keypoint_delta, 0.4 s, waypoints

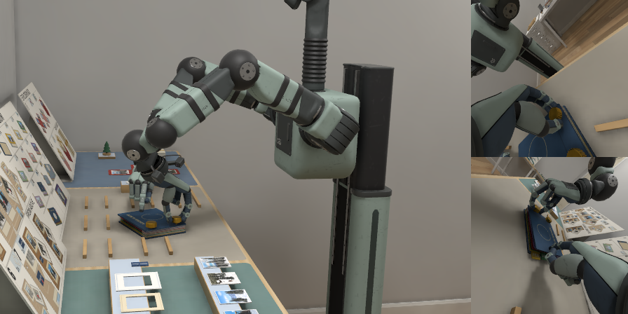R -222 453 1582, -3 98 -21, -13 -21 -97, 0, tips 28 66 79, 25 93 102, 5 34 54, -8 31 49. L -122 431 1438, -1 100 1, -79 0 -62, 19, tips 11 -23 104, 19 -55 106, 5 -54 105, -9 -36 47. Base. Camera 469, 1 19 98, 100 -3 0

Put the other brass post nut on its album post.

R501507499500502508500503507t499501500i498489503m500500500r500500500 L501500499496500496503501501t501502500i500497500m500497500r500500500 B500500500
